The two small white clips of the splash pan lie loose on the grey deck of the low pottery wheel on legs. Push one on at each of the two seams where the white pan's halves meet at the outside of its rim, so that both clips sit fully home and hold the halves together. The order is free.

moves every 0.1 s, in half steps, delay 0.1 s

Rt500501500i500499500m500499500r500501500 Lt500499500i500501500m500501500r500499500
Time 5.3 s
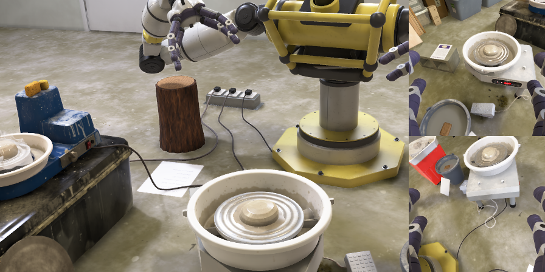C526 R490637705533552422406529480202t529383735i529616735m471616735r471384735e424682838 L631628572417544466467510594202t529617735i529383734m471383734r471617734e777678627

R500500500502500501500t500512500i500488500m500488500r500512500 L485506498500498500500t500488500i500512500m500512500r500488500
R499500497503502502500 L465514492500494500500i500512500m500512500r500488500
R499500494506502506500t500510499i500490499m500490499r500510499 L438524486502492501500t500490500i500511500m500511500r500489500
R499498494509502508500t500501501i500496501m500496501r500504501 L418532484502488501500t500494500i500511500m500511500r500489500e450504459
R499498494509504508500t500511503i500480504m500480504r500520504 L403538481501486503500t500495500i500511500m500511500r500489500e426520448
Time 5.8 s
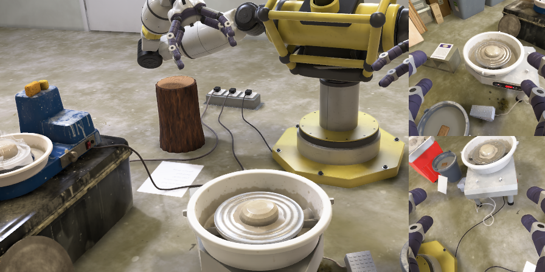C526 R490637704531556423405527482181t529397734i529603735m471603735r471397735e423677839 L622632570418544463463509592181t529604735i529397735m471397735r471603735e775676624

R497496493509504508500t500500499i500500499m500500499r500500499 L399538481501486503500t500494500i500511500m500511500r500489500e414532445
R497498493507504507500t500499499i500500499m500500499r500500499e489436510 L405538482501488503500t500493500i500511500m500511500r500489500e410536452
R497496493506502506500t500495498i500510497m500510497r500490497e491460492 L413534485501488503500t500492500i500511500m500511500r500489500
R498498496506502506500i500505499m500505499r500495499 L417532485499488502500t500492500i500511500m500511500r500489500
R499498494506502506500e488488455 L414536483501488503500t500492500i500511500m500511500r500489500
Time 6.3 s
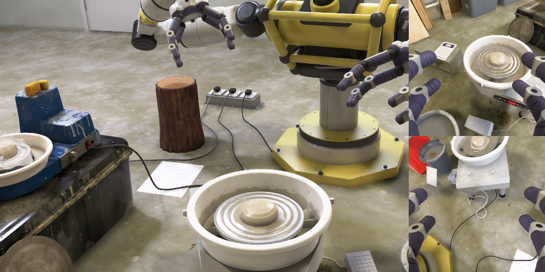C526 R489638703523565428403521488177t529397735i529600735m471600735r471400735e419656842 L598641564423545454452507587151t529592735i529415735m471415735r471585735e752682610

R500496493507504507500 L408536484501488503500t500491500i500512500m500512500r500489500
R498500492509504508500 L403540488501486503500t500491500i500512500m500512500r500488500
R498500492511504509500 L400544493501486503500t500491500i500512500m500512500r500488500
R498500492509504508500e489482443 L402548505501484503500t500491500i500512500m500512500r500488500
R498498492509504508500e489476453 L406552514501484503500t500490500i500512500m500512500r500488500
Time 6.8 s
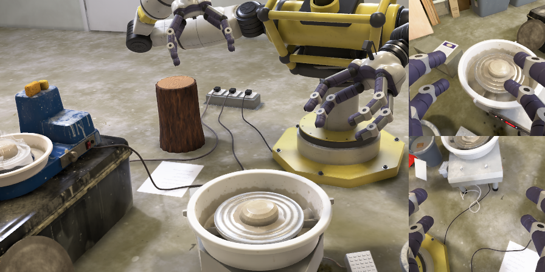C526 R488638701516573433401515493180t529397734i529602735m471602735r471398735e415653827 L574652561429545445441506581119t529578735i529433735m471433735r471567735e726690602

R497498493509504508500 L408556529501482503500t500490500i500512500m500512500r500488500
R497500493511504509500 L415562541502482501500t500489500i500512500m500512500r500488500
R497500493511504509500 L423560558501482503500t500489500i500512500m500512500r500488500e395548516
R500498493511504509500 L438556567501484503500t500488500i500512500m500512500r500488500e405546523
R500500493509502508500e498478451 L454554573502486501500t500488500i500512500m500512500r500488500e427532518
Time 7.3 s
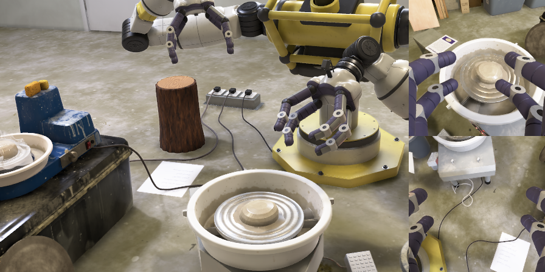C526 R487638700507580440400507498180t529397734i529602735m471602735r471398735e413647809 L552668572439545434428503569080t529559735i529453735m471453735r471547735e693702604

R500500493507502507500e498474466 L466548573503488499500t500488500i500513500m500513500r500487500e463476488
R498498496507502507500 L472540570503490499500t500487500i500512500m500512500r500487500e490412456
R499498497506502506500e500474481 L478540572503492499500t500487500i500513500m500513500r500487500e491380442
R499502497506502506500e500474488 L481548575506492499500t500487500i500506500m500506500r500494500e476378449
R499502497505502503500e499476497 L482550581506492499500t500487500i500506500m500506500r500494500e451386462
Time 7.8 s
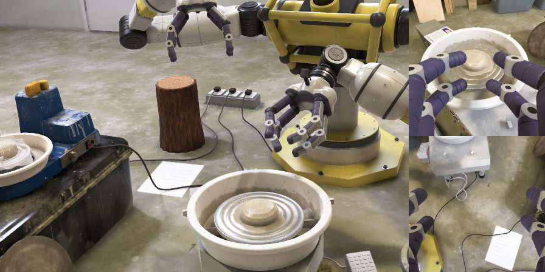C526 R486638699501584446400502500180t529397734i529602735m471602735r471398735e412641802 L545679589446543428421503561044t529540735i529470735m471470735r471529735e687690598

R499498497503502502500e501478503 L478544583506490499500t500487500e424396473
L478548583507488497500t500494498i500512497m500512497r500488497e403418488
R500500500 L475554581507486497500t500496500i500501500m500501500r500499500e391442504
L474566571507486497500t500499500i500499500m500499500e393462515
R500500500 L473574558507486497500e400470520
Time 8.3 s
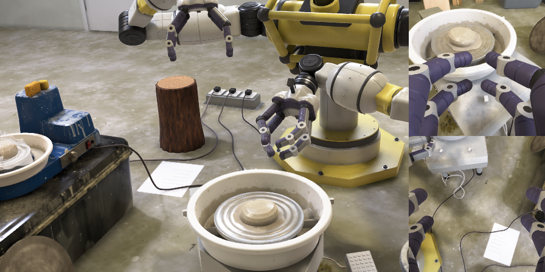C526 R486638698499585448400500501180t529397734i529602735m471602735r471398735e412637801 L540696612455544422414500551024t529526735i529477734m471477734r471523734e661667594

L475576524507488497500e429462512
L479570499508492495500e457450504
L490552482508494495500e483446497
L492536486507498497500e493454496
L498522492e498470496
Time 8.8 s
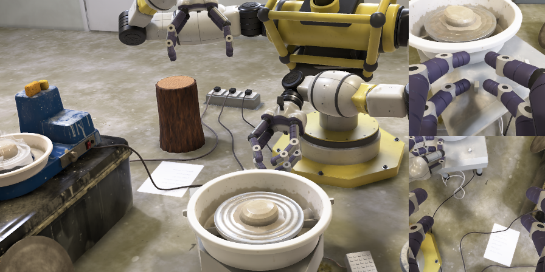C526 R486638698499585447400500501180t529397734i529602735m471602735r471398735e412637801 L536710613461545419410500543025t529526735i529475734m471475734r471525735e649659596

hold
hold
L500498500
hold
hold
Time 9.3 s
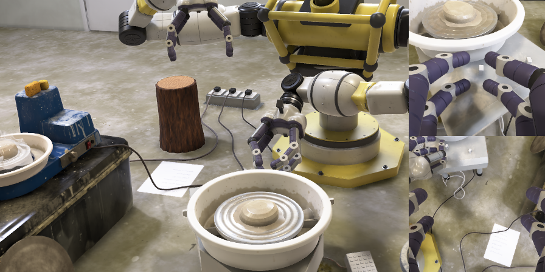C526 R486638698500585447400500501180t529397734i529602735m471602735r471398735e412637801 L535712613461547420410500544025t529526735i529475734m471475734r471525735e649655596

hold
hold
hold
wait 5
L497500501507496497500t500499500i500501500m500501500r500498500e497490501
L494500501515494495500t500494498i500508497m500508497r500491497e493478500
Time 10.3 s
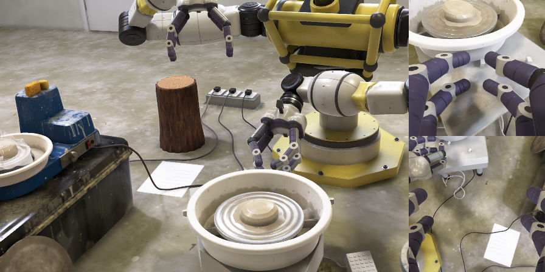C526 R486638698500585447400500501180t529397734i529602735m471602735r471398735e412637801 L535713613462547421410500544025t529526735i529475734m471475734r471525735e649655596

L490498501523492493500t500497500i500502500m500502500r500498500e491462499
L490506501529490492500t500493498i500509497m500509497r500490497e491456499
L487500501531488491500t500502501i500497501m500497501r500502501e491448499
L487500501534490491500t500502501i500497501m500497501r500503501e496446500
L487504501534490491500e498454499
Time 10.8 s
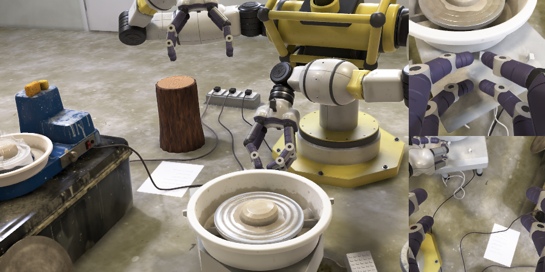C526 R486638698500585447400500501180t529397734i529602735m471602735r471398735e412637801 L533714614472566430406497535015t529521734i529480733m471480733r471518733e646646596

L488504500533490493500e500474500
L487504499531490491500
L487506494531490491500r500501500
L486508491531490491500
L485510490532490494500
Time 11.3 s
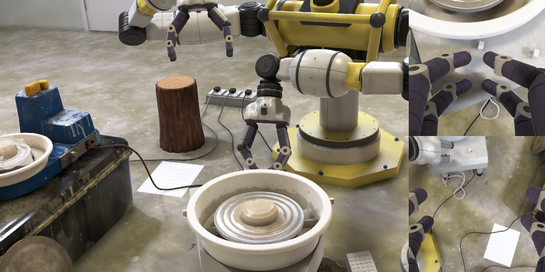C526 R486638698500585447400500501180t529397734i529602735m471602735r471398735e412637801 L531716614485585450403497524020t529523735i529477734m471477734r471522734e645641597

L485512490532490494500
L487514487530490493500
L487514487526490493500
L489514488522492495500
L491510492518494497500
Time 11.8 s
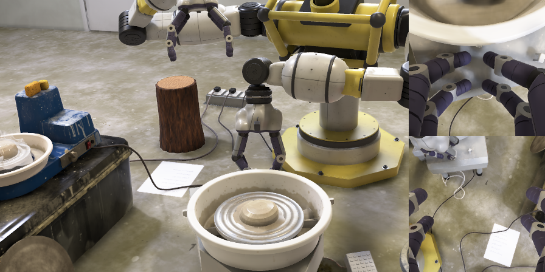C526 R486638698499585447400500501180t529397734i529602735m471602735r471398735e412637801 L527720613496597475401500514020t529523735i529477734m471477734r471523734e643646597

L493506493513494499500
L495506490507496500500
L496506483
L497504482
L498502485
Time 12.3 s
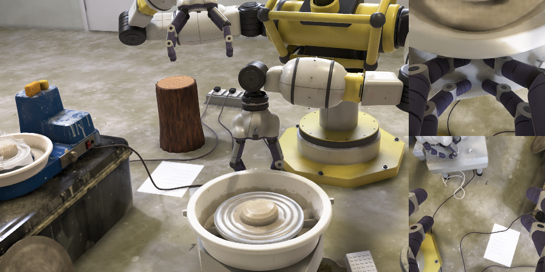C526 R486638698500585447400500501180t529397734i529602735m471602735r471398735e412637801 L526722610498599484401500511020t529523735i529477734m471477734r471523734e642648598

L499502490
L500502493
L500502496
Lm500500501
Lr500501501
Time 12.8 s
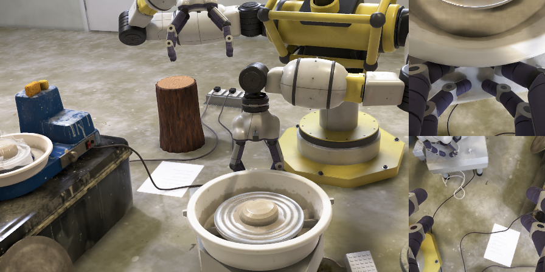C526 R486638698500585447400500501180t529397734i529602735m471602735r471398735e412637801 L526722608498599483401500511020t529523735i529477734m471477734r471522734e643648598

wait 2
L499502497
Lt500495500i500504501m500505501r500495501
Lm500505500r500495500
Lt500495500i500505500m500506500r500494500
L500504500t500495500i500506500m500506500r500494500
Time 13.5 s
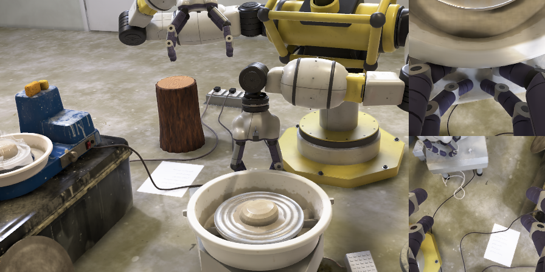C526 R486638698500585447400500501180t529397734i529602735m471602735r471398735e412637801 L526722607498599483401500511012t529518735i529481735m471482735r471518735e643648598

Lt500495500i500506500m500506500r500494500
Lt500500499i500500499m500506500r500494500
Lt500498499i500504498m500501499r500498499
Lt500494498i500508497m500503498r500497498
Lt500491497i500512496m500506497r500494497
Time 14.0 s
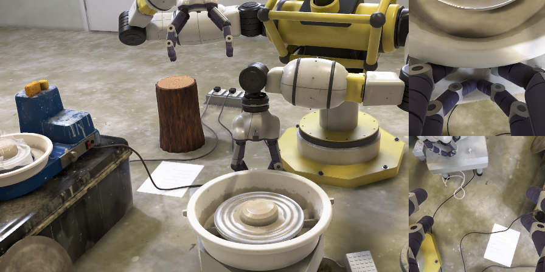C526 R486638698500585447400500501180t529397734i529602735m471602735r471398735e412637801 L526722607498599483401500511008t529516735i529482735m471488734r471512734e643648598

Lt500493497i500511496m500507497r500493497
hold
Li500510497
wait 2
L500500507
L503500518
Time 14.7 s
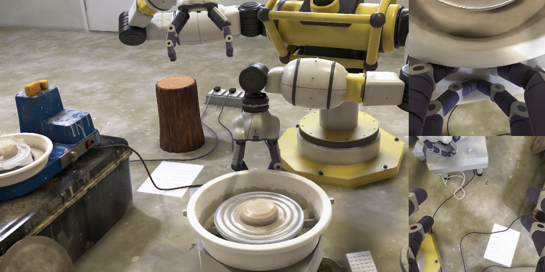C526 R486638698500585447400500501180t529397734i529602735m471602735r471398735e412637801 L526722607498598483401500511007t529516735i529483735m471489733r471511734e643648598

L509498527501506498500
L517498530501512498500
L525498528500518500500
L533500523500522500500
L539500517503526499500
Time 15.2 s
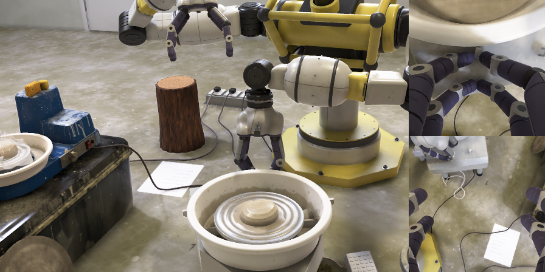C526 R486638698500585447400500501180t529397734i529602735m471602735r471398735e412637802 L530722614496598482402500520007t530516735i529483735m471489733r471511734e645648597

L537500516503528499500
L531502515503524499500
L522502514501518498500
L512502510502510497500
L505502508t500495498i500508497m500504498r500496498
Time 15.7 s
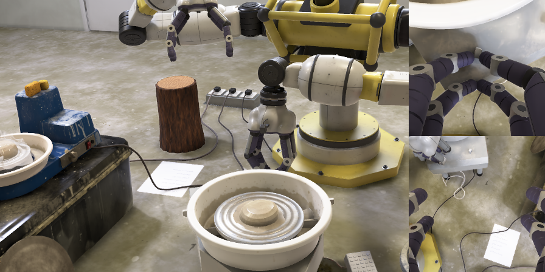C526 R486638698500585447400500501180t529397734i529602735m471602735r471398735e412637802 L537722618492598484409499540007t530516735i529483735m471489733r471511734e655649593

Lt500498499i500503499m500501499r500499499
L502502501501500498500t500501500i500499500m500499500r500501500
Lt500503500i500497500m500497500r500503500
Lt500505500i500495500m500495500r500505500
Lt500510500i500490500m500488501r500512501
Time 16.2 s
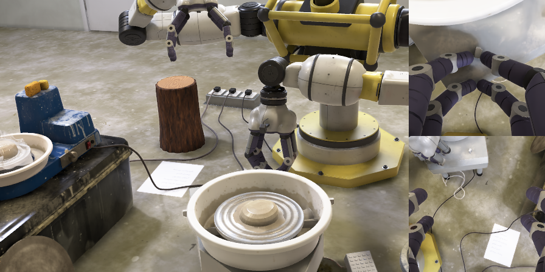C526 R486638698500585447400500501180t529397734i529602735m471602735r471398735e412637801 L538722619493599484409500541012t530518735i529481735m471487733r471513733e655649593

Lt500507500i500494500
Lt500503500i500497499m500491501r500508501
Lm500494501
Lm500495501
hold
hold
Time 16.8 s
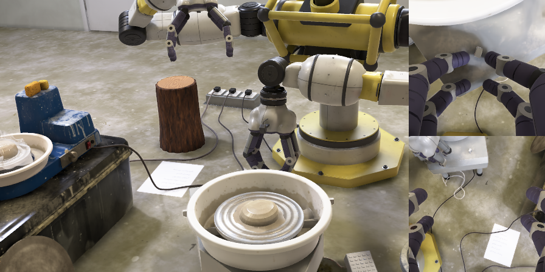C526 R486638698500585447400500501180t529397734i529602735m471602735r471398735e412637801 L538722619493599485409500541026t530526735i529474734m471475734r471525735e654649593

L501486503492502505500m500497501
L501472506485504509500
L502470504477506514500m500500501
L501482498473506516500m500502500
L499494497473508516500
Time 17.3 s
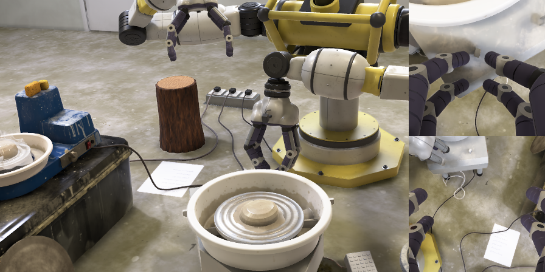C526 R486638698500585447400500501180t529397734i529602735m471602735r471398735e412637801 L538717619486595473410499544026t530526735i529474734m471472735r471525735e656646593

L498494496470508517500t500496500i500503500m500505499r500497500
L500494496470508517500t500494498i500508498m500510497r500491497
L500498496470508517500t500497500i500503501m500503500r500498500
L499498494470508517500
L499498494470506517500t500501501i500498501
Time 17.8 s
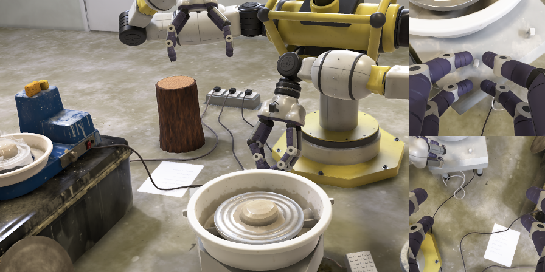C526 R486638698500585447400500501180t529397734i529602735m471602735r471398735e412637802 L537715617469581451414497551017t530521734i529479734m471479734r471520734e660645592

L499498494470506517500m500499500
L500498493470508517500e503500499
L498498492470508517500
L498496492470506517500
L499498494474506514500
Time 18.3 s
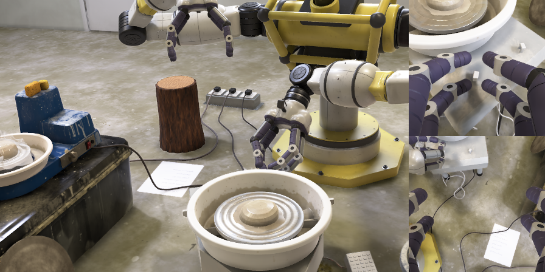C526 R486638698500585447400500501180t529397734i529602735m471602735r471398735e412637801 L535713614453559434418498557019t530522735i529478735m471478735r471522735e661645591

L498500496478506512500e492486502
L499500497485504509500e486468503
L499498497490502505500e483466504
hold
hold
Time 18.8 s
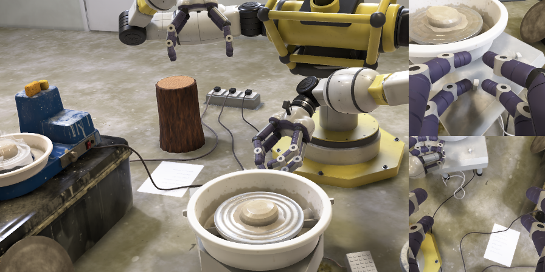C526 R486638698500585447400500501180t529397734i529602735m471602735r471398735e412637801 L535712613446543428420500560019t530522735i529478735m471478735r471522735e659642592

hold
L500498500500500500500
hold
hold
L498506496e497488501
L497510493e492476502
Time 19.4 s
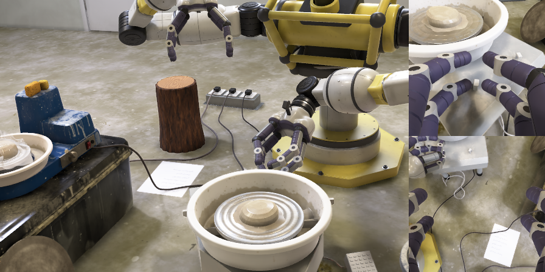C526 R486638698500585447400500501180t529397734i529602735m471602735r471398735e412637801 L535712613446543428420500560019t530522735i529478735m471478735r471522735e659642592

L494514491501502498500e494472501
L494516491e497478501
L495514490501502498500e500486500
L494510494
L496510495
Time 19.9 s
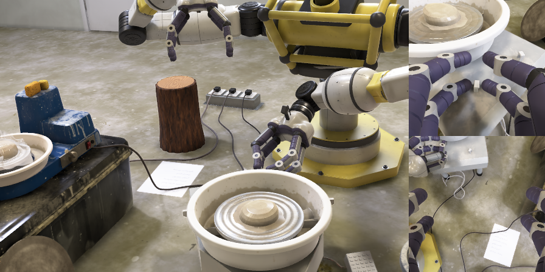C526 R486638698500585447400500501180t529397734i529602735m471602735r471398735e412637801 L533716610445544429421500561019t530522735i529478735m471478735r471522735e657636592

L498504496
hold
L500502500
hold
hold
Lt500495500i500505500m500505500r500495500
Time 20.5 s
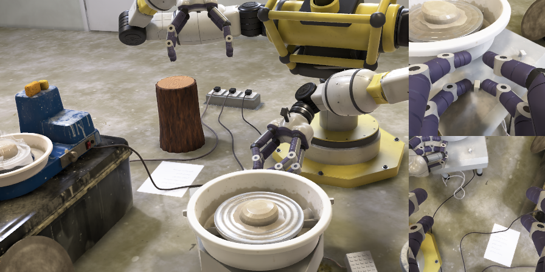C526 R486638698500585447400500501180t529397734i529602735m471602735r471398735e412637801 L533717610445544429421500561019t530522735i529478735m471478735r471522735e657637592

hold
Lt500494500i500505500m500505500r500495500
Lt500495500i500505500m500505500r500495500
Lt500495500i500505500m500501500r500499500
Lt500494500i500505500
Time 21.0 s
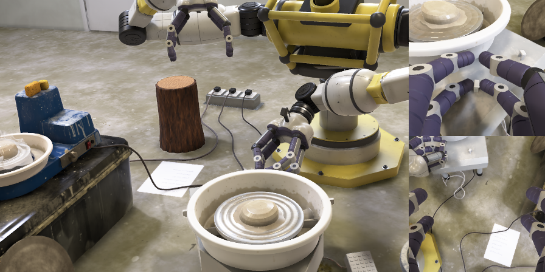C526 R486638698500585447400500501180t529397734i529602735m471602735r471398735e412637801 L533717610445544429421500561004t530514735i529484735m471483735r471518735e657637592

Li500505500m500500499r500500499
Lt500498499i500504499m500506498r500494498
Lt500490494i500516492m500519492r500481492
Lt500494497i500509495m500512496r500487496
Lt500499500i500502499m500505499r500495499
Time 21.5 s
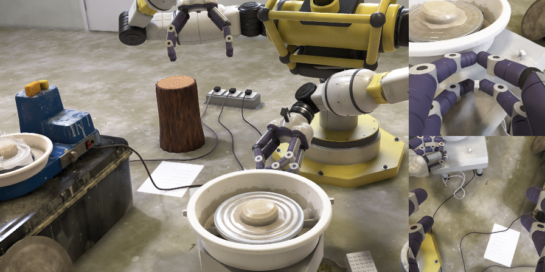C526 R486638698500585447400500501180t529397734i529602735m471602735r471398735e412637801 L533717610445544429421500561000t530510734i529489734m471484734r471516735e657637592

L500496500t500500499i500501500
L504478505t500500499i500501499m500505498r500495498
L507454511
L509426515503496499500e497456505
L511410512506488499500e491446506
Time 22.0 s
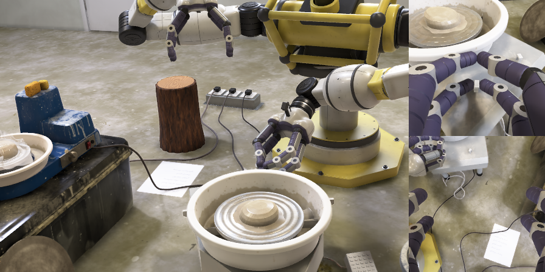C526 R486638698500585447400500501180t529397734i529602735m471602735r471398735e412637801 L534711611445544429421500561000t530511734i529488734m471483735r471517735e658635592

L520408491507482497500i500502499
L531424465509476496500t500498500i500503499
L541446439510474495500
L548462421512474496500
L548474412509474496500e554484489
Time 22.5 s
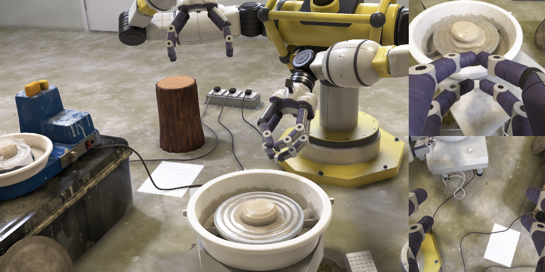C526 R486638698500585447400500501180t529397734i529602735m471602735r471398735e412637802 L542692604459552425411498546000t530511734i529488734m471483735r471517735e662623592

L550482411509476496500e556486490
L550484411509476496500e549488493
L548488412509476496500e544494495
L547488411508478498500e545496496
L548488410508478498500e542492498
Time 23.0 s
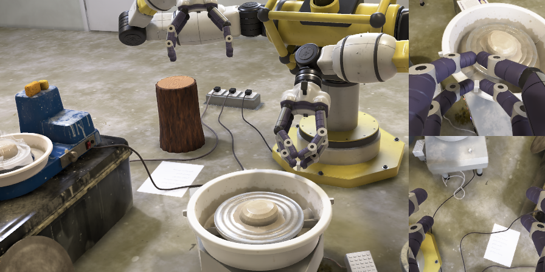C526 R486638698500585447400500501180t529397734i529602735m471602735r471398735e412637802 L555688580477561424404497526000t530511734i529488734m471483735r471517735e676621590

L548492410509478496500e537496497
L546492413508478495500
L547494407508478495500
L543496409508478498500
L533508422507482497500
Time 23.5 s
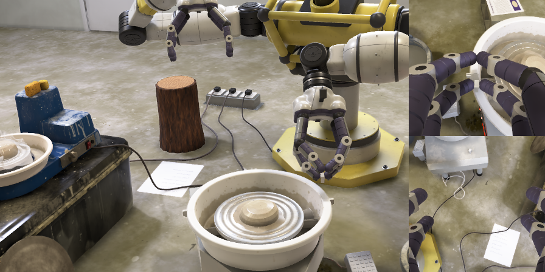C526 R486638698500585447400500501180t529397734i529602735m471602735r471398735e412637801 L568686557494568427400499507000t530511734i529488734m471483735r471517735e686620589

L520518439504488498500
L509522456500492500500
L503518473
L499510487497500501500
hold
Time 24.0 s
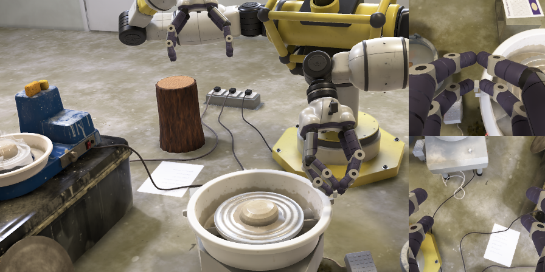C526 R486638698500585447400500501180t529397734i529602735m471602735r471398735e412637801 L573690544501571429400500498000t530511734i529488734m471483735r471517735e688623588

hold
L499500502500500500500
hold
hold
hold
L500504504500498500500
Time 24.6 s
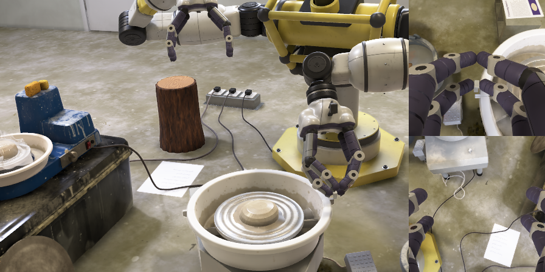C526 R486638698500585447400500501180t529397734i529602735m471602735r471398735e412637801 L572690544501571429400500498000t530511734i529488734m471483735r471517735e688623588

L500508507500496500500
L499510509503496499500
L500508507503496499500
L500508507
L500510507
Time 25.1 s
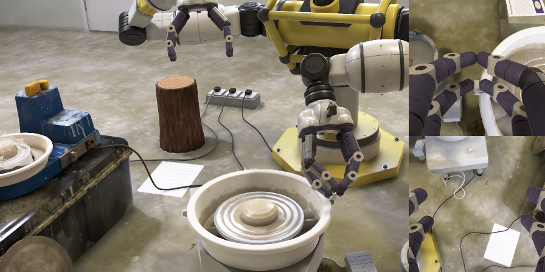C526 R486638698500585447400500501180t529397734i529602735m471602735r471398735e412637801 L572692545503572430400500495000t530511734i529488734m471483735r471517735e686624588

L500510507
L498508506
L498504506498500499500
L500504507496500500500e494494501
L500502512488500500500
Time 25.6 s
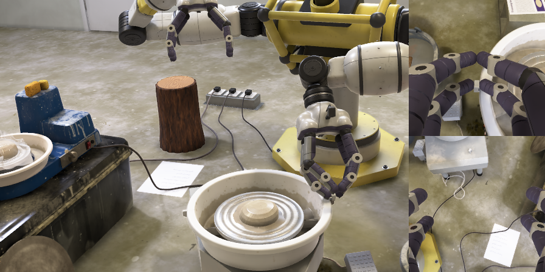C526 R486638698500585447400500501180t529397734i529602735m471602735r471398735e412637801 L572694547504571430400500495000t530511734i529488734m471483735r471517735e685625588

L499500513481500500500
L499504516477500499500
L498504515473500497500e469484504
L498504515473500497500e459464509
L496506514475500498500e455458512
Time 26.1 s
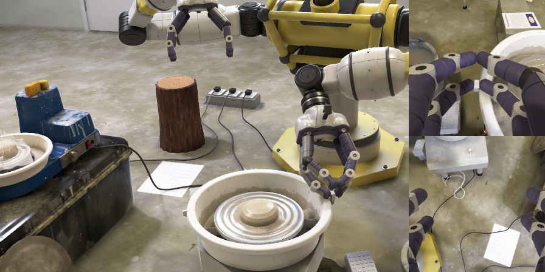C526 R486638698500585447400500501180t529397734i529602735m471602735r471398735e412637801 L572694550504556417400500495000t530511734i529488734m471483735r471517735e682623589

L497508512479500499500e454460513
L497508508488500500500e465472511
Le485488505
hold
hold
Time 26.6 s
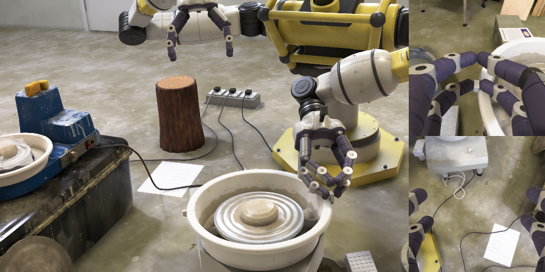C526 R486638698500585447400500501180t529397734i529602735m471602735r471398735e412637801 L572695552503544410400499496000t530511734i529488734m471483735r471517735e673615591

hold
hold
L500500500500500500500
R499500497t500508500i500495500m500495500r500505500
R501508484497502501500t500515500i500488500m500488500r500512500e501490506 Lt500502500i500500499m500503499r500497499
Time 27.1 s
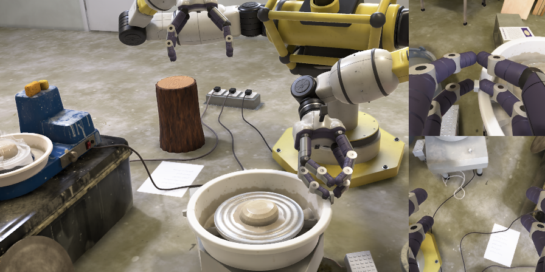C526 R486638698500585447400500501179t529397734i529602735m471602735r471398735e412637801 L572695552504545411400499495000t530511734i529488734m471483735r471517735e673615591

R501518465494504501500i500488500m500488500r500512500e501488506 Lt500508500i500494500m500498499r500502499
R500528443493506500500i500488500m500488500r500512500e503496488 Lt500512501i500490501m500494500r500506500
R501534427490508501500t500502500i500488500m500488500r500512500e501514468 Li500490502m500494500r500506500
R501538420489508502500t500503500i500488500m500488500r500512500e503524454 Lt500505500i500494501
R503540417489508502500t500505500i500488500m500488500r500512500e503524454
